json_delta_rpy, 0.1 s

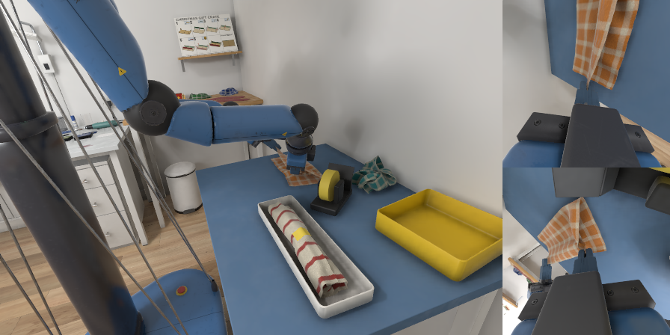R 543 -35 53, 14 54 -83, -43 -72 -54, 2. L 562 190 44, 70 -7 -71, -70 8 -71, 2. Base. Camera 275 -688 397, 18 89 -42, 97 -24 -10

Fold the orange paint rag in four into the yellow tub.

{"right": {"position": {"x": -1.7, "y": 0.1, "z": -3.7}, "rotation": {"roll": -0.2, "pitch": -0.4, "yaw": 0.7}, "grip": 0.00}, "left": {"position": {"x": -2.0, "y": 0.2, "z": -2.9}, "rotation": {"roll": -0.2, "pitch": -0.6, "yaw": 0.0}, "grip": 0.00}}
